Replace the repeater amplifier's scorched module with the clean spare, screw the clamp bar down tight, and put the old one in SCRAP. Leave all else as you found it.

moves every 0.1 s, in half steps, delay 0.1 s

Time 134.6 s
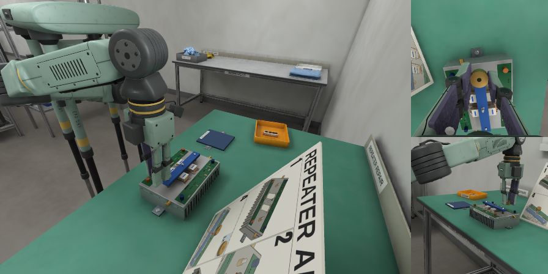C531 R475576333500600499421501561024e394539364

R556502585502504500500
R545514569
R528522543
R514518518500502498500
hold
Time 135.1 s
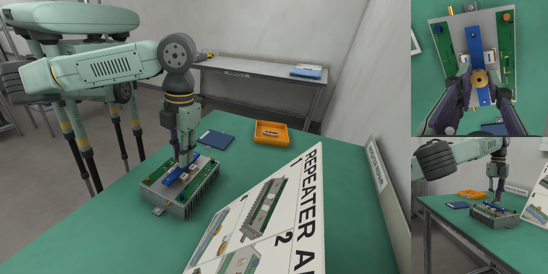C531 R487578352499600500422500563024e401538364

hold
hold
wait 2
R498504500
R498508502
R500512502
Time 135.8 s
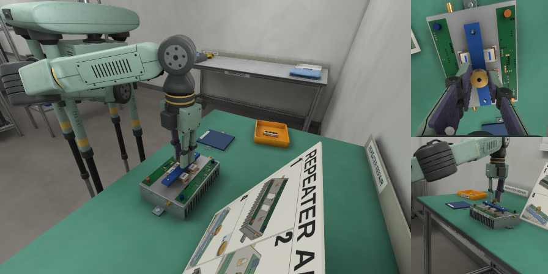C531 R488579352500600500423500564024e400538364

R500514500
hold
hold
hold
R500502502500542500500
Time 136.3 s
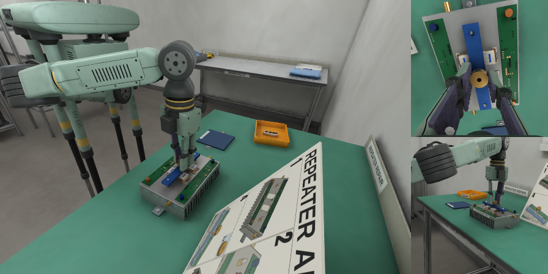C531 R488581352500600500423500564024e400539363

R500502502500586500500
R500502502500606500500
R500502500500608500500
R500502500500608500500
R500502500500610500500e497490504
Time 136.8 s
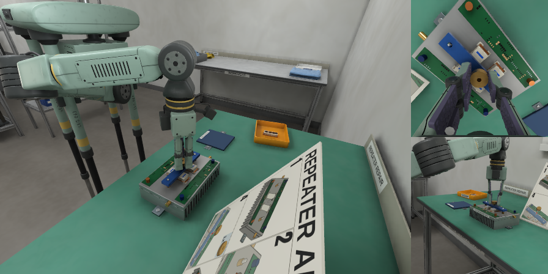C531 R488581352500600500479500598024e399535365

R500502500500608500500
R500500502500606500500e497494504
R500500500500608500500e500502500
R500500500500608500500e500500500
R500500500500606500500e501508496
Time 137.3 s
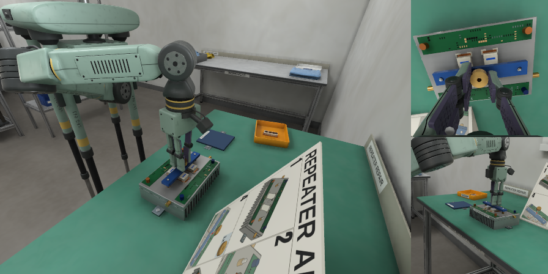C531 R488581352500600500562500578023e399532366

R500500500500608500500
R500500500500608500500e500494502
R500500500500606500500e500504498
R500500500500608500500
R500500500500606500500e500500500
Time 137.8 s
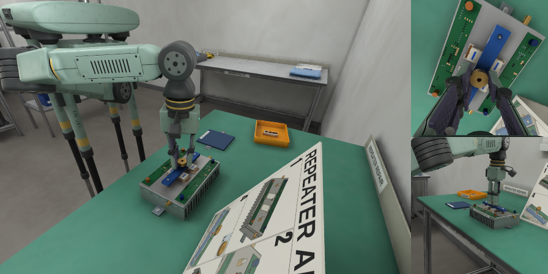C531 R488581352500600500599500484023e399532366

R500500500500608500500e500504498
R500500500500608500500
R500500502500606500500
R500500502500602500500
R500500502500566500500
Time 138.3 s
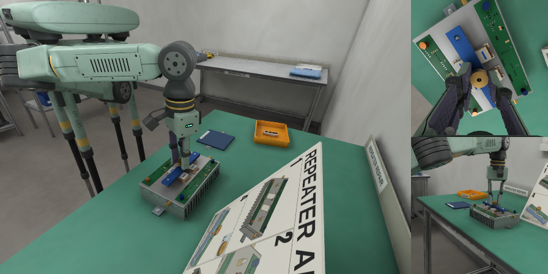C531 R488581352500600500543500410023e399530367

hold
R500500502500504500500
hold
R500500502500500500510
R500500502500498500508
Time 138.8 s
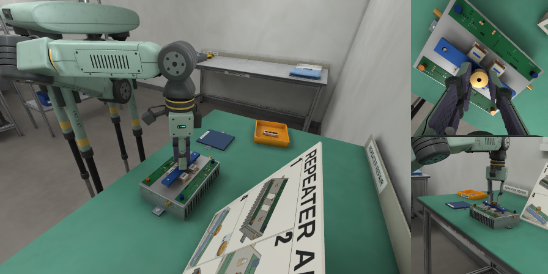C531 R488581352500600500515500401023e399527369

hold
hold
R500500500500492500500
R500500500500454500500e499522490
R500500500500412500500
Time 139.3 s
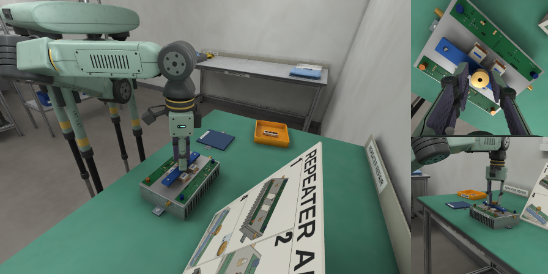C531 R488581353500600500517500402032e399527369

R500502498500390500500
R500500498500386500500
R500500500500384500500
R500500500500382500500
R500500500500384500500
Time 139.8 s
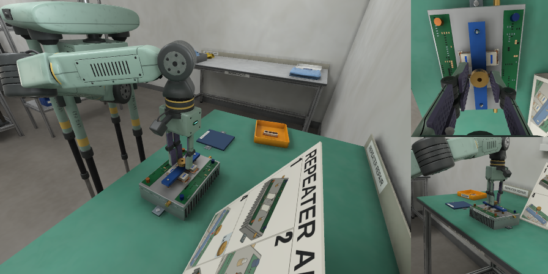C531 R488581352500600500589500455032e399535365

R500500500500384500500
R502500500500384500500
R500500500500386500500e502506498
R500500500500384500500
R498500500498384500500
